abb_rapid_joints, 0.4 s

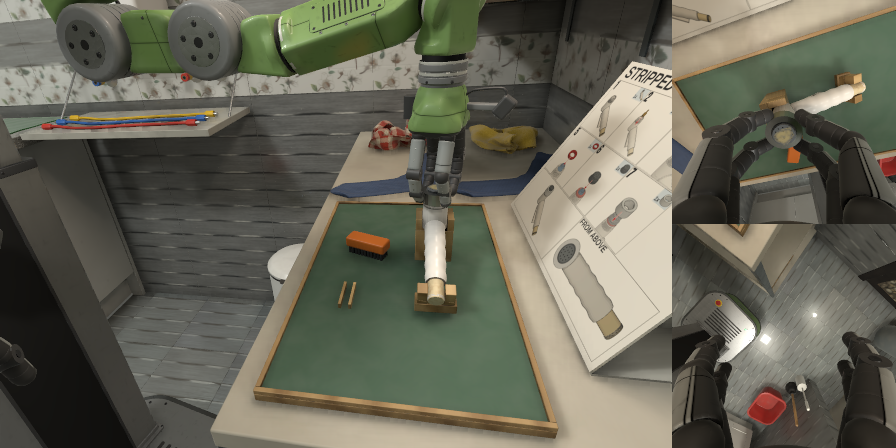R joints 6 -44 79 83 126 146 158, 404 -212 137, 11 6 -99, 76 -65 5, 126, tips 18 -74 147, 18 74 147, -18 74 147, -18 -74 147. L joints 9 17 58 28 133 129 -151, 602 286 129, 0 0 -100, -9 -100 0, 22, tips 19 19 146, 18 -19 146, -18 -19 146, -18 18 146. Torso joints 749. Base. Camera 686 -239 360, -38 80 -47, 92 39 -7
T_ROB_R: MoveAbsJ [5.9,-44.2,79.1,82.9,126.3,145.5,157.9], vmax, fine, tool0;
T_ROB_R: g_MoveTo 126.1;
T_ROB_R: Set_thumb [18.4,-73.8,146.7];
T_ROB_R: Set_index [18.4,73.6,146.7];
T_ROB_R: Set_middle [-18.4,73.6,146.7];
T_ROB_R: Set_ring [-18.4,-73.7,146.7];
T_ROB_L: MoveAbsJ [9.5,17.4,58.2,27.5,133.1,129.4,-151.2], vmax, fine, tool0;
T_ROB_L: g_MoveTo 22.1;
T_ROB_L: Set_thumb [19.2,18.6,145.9];
T_ROB_L: Set_index [18.4,-19.5,145.9];
T_ROB_L: Set_middle [-18.4,-18.8,145.6];
T_ROB_L: Set_ring [-18.4,18.5,145.8];
Set_torso [748.8];
Set_base [0.0,0.0,0.0];

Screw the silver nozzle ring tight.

T_ROB_L: MoveAbsJ [9.5,17.0,60.9,24.0,134.5,127.3,-171.4], vmax, fine, tool0;
T_ROB_L: g_MoveTo 27.9;
T_ROB_L: Set_thumb [19.0,22.1,146.4];
T_ROB_L: Set_index [18.4,-22.8,146.3];
T_ROB_L: Set_middle [-18.4,-22.2,146.1];
T_ROB_L: Set_ring [-18.4,22.1,146.3];
Set_base [0.2,0.0,0.0];
